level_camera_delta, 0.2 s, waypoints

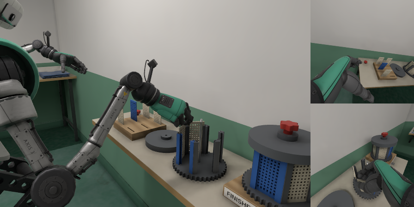R 87 260 707, 32 77 56, 87 0 -49, 10, tips 15 33 125, 24 58 126, 6 59 126, -10 43 56, -22 42 51. L -413 151 1148, 52 64 -56, -71 -2 -70, 96, tips 15 12 123, 21 -106 124, 4 -106 125, -13 -107 122, -28 -104 102. Base. Camera 413, 0 28 96, 100 1 0

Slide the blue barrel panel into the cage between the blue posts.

R476484541502484501512t500495499i500508499m500506499r500498506l501497504 L500500500t500500500i500500500m500500500r500500500l500500500 B500500500
